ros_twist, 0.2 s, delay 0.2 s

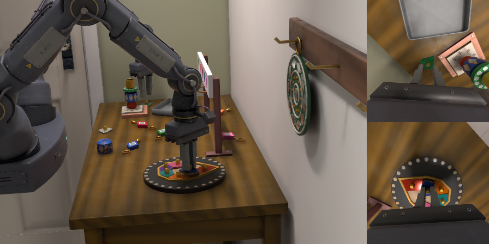R 520 -187 42, 0 0 -100, -76 -65 0, 11. L 413 519 48, 0 0 -100, -67 -74 0, 25. Base. Camera 447 -1550 603, 5 95 -31, 100 -6 -5

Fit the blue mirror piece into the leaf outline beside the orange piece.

right_twist: {linear: {x: 0.005, y: -0.015, z: -0.006}, angular: {x: 0.00, y: 0.00, z: 0.00}}
right_gripper: {position: 0.008}
left_twist: {linear: {x: 0.001, y: -0.001, z: -0.031}, angular: {x: 0.00, y: 0.00, z: 0.00}}
left_gripper: {position: 0.025}
cmd_vel: {linear: {x: 0.000, y: 0.000}, angular: {z: 0.00}}
